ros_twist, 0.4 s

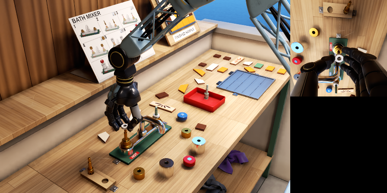R 759 39 145, 4 0 -100, 100 -1 4, 23, tips 0 -22 176, 30 17 177, 0 24 179, -30 17 177. Camera 111 793 820, 52 -70 -49, -81 -59 -2

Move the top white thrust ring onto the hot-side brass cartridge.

twist: {linear: {x: 0.001, y: -0.002, z: -0.095}, angular: {x: 0.00, y: 0.00, z: 0.00}}
gripper: {position: 0.009}
thumb: {thumb_x: 0.000, thumb_y: -0.011, thumb_z: 0.003}
index: {index_x: 0.000, index_y: 0.005, index_z: 0.001}
middle: {middle_x: 0.000, middle_y: 0.007, middle_z: 0.001}
ring: {ring_x: 0.000, ring_y: 0.003, ring_z: 0.000}
